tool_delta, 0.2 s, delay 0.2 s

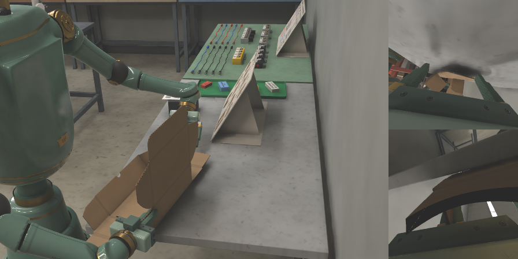R -146 742 966, 45 2 89, -89 -3 45, 3. L -82 764 1410, -18 63 -76, 97 1 -22, 110. Base. Camera 805, -2 45 89, 100 4 0

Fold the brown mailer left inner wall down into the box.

R500500500500499500498 L511499513500501500500 B500500500
